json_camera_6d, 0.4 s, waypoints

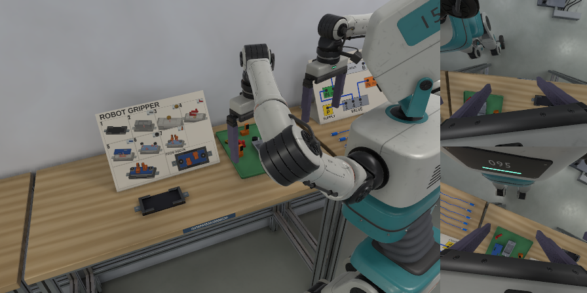R 317 -114 1060, 5 81 59, -82 37 -44, 128. L 96 4 931, 5 81 59, -82 37 -44, 128. Base. Camera 868, -5 -81 -59
{"right": {"position": [0.317, -0.114, 1.060], "rotation": [0.576, 0.454, -0.680, -0.816, 0.373, -0.441], "gripper": 0.128}, "left": {"position": [0.096, 0.004, 0.931], "rotation": [0.577, 0.454, -0.679, -0.815, 0.374, -0.442], "gripper": 0.128}, "base": [0.000, 0.000, 0.000]}

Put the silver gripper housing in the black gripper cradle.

{"right": {"position": [0.317, -0.114, 1.060], "rotation": [0.576, 0.454, -0.680, -0.816, 0.373, -0.441], "gripper": 0.128}, "left": {"position": [0.096, 0.004, 0.931], "rotation": [0.577, 0.454, -0.679, -0.815, 0.374, -0.442], "gripper": 0.128}, "base": [0.003, -0.001, -0.050]}
